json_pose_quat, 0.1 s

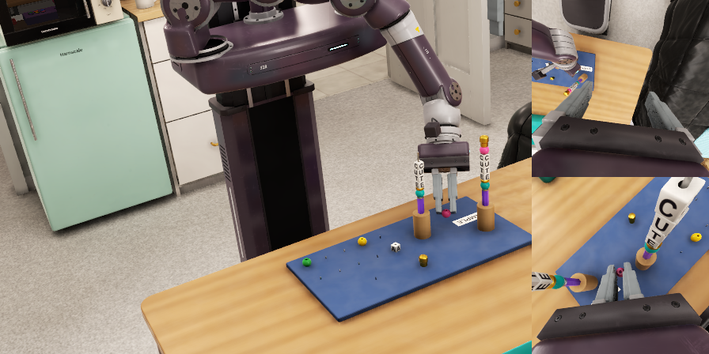R 420 128 58, 52 -36 -78, -58 -81 -1, 15. L 344 364 350, 0 0 -100, 0 100 0, 94. Base. Camera 1473 -590 778, -85 30 -43, 39 91 -15
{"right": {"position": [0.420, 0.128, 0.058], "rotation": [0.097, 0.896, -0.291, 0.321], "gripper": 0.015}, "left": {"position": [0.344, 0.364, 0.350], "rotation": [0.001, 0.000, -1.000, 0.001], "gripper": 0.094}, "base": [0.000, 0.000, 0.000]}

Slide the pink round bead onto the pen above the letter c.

{"right": {"position": [0.403, 0.129, 0.106], "rotation": [0.093, 0.904, -0.266, 0.321], "gripper": 0.010}, "left": {"position": [0.343, 0.364, 0.350], "rotation": [0.001, 0.000, -1.000, 0.000]}}
